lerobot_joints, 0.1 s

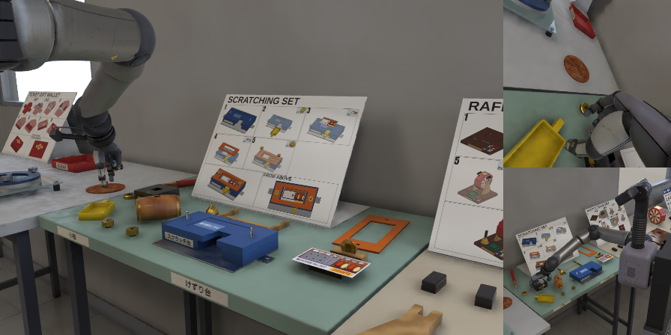R joints 94 5 58 70 -112 -40 66, 595 98 72, -1 0 -100, 95 32 -1, 28, tips 12 11 104, 13 67 105, 5 37 62, -8 34 55. Torso joints 761. Base. Camera -269 -594 315, 92 34 -20, 34 -94 -2
{"j1.pos": 94.1, "j2.pos": 4.7, "j3.pos": 58.1, "j4.pos": 69.8, "j5.pos": -112.0, "j6.pos": -39.6, "j7.pos": 66.3, "grip.pos": 34, "thumb_x.pos": 12.5, "thumb_y.pos": 11.3, "thumb_z.pos": 104.4, "index_x.pos": 12.6, "index_y.pos": 66.6, "index_z.pos": 105.1, "middle_x.pos": 5.2, "middle_y.pos": 36.7, "middle_z.pos": 62.4, "ring_x.pos": -8.3, "ring_y.pos": 33.8, "ring_z.pos": 55.4, "t1.pos": 760.7, "forward.pos": 0.0, "left.pos": 0.0, "turn_left.pos": 0.0}

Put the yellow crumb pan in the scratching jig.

{"j1.pos": 93.0, "j2.pos": 4.0, "j3.pos": 57.7, "j4.pos": 68.3, "j5.pos": -112.4, "j6.pos": -38.7, "j7.pos": 66.4, "grip.pos": 34, "thumb_x.pos": 12.3, "thumb_y.pos": 11.1, "thumb_z.pos": 104.4, "index_x.pos": 12.6, "index_y.pos": 66.7, "index_z.pos": 105.1, "middle_x.pos": 5.2, "middle_y.pos": 36.7, "middle_z.pos": 62.5, "ring_x.pos": -8.3, "ring_y.pos": 33.8, "ring_z.pos": 54.7, "t1.pos": 760.7, "forward.pos": 0.0, "left.pos": 0.0, "turn_left.pos": 0.0}
